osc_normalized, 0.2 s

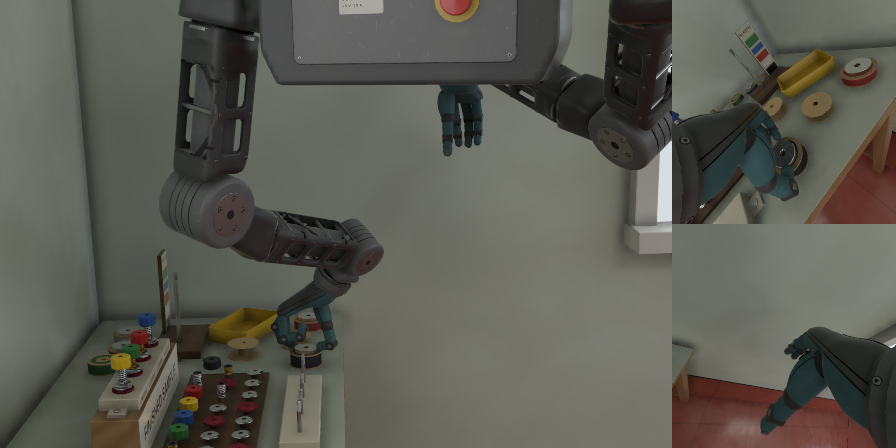R 525 74 367, 0 0 -100, 100 0 0, 96, tips 15 -12 123, 21 106 124, 4 106 125, -13 107 122. L 364 305 24, 0 -1 -100, -3 -100 1, 26, tips 16 -18 107, 16 -76 108, 6 -43 74, -10 -40 65. Base. Camera -1081 -275 591, 92 33 -21, 33 -94 -3

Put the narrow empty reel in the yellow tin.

[0.000, 0.000, 0.000, 0.000, 0.000, 0.000, -1.00, 0.000, 0.000, 0.000, 0.000, 0.000, 0.000, 0.000, 0.000, 0.000, 0.000, 0.000, 0.000, 0.000, 0.001, 0.005, 0.000, 0.000, 0.000, 0.45, 0.000, 0.000, 0.000, 0.000, 0.000, 0.000, 0.000, 0.000, 0.000, 0.000, 0.000, 0.000, 0.000, 0.000, 0.000]
